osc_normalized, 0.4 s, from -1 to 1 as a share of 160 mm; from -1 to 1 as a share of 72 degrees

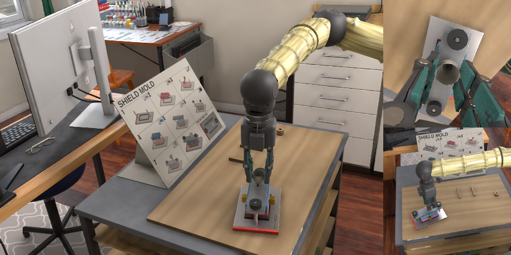R 569 317 119, 1 1 -100, -93 -37 -1, 32. Camera 176 1083 698, 55 -70 -46, -81 -58 -9

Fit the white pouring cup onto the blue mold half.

[-0.002, -0.002, -0.060, 0.000, 0.000, 0.000, 0.47]
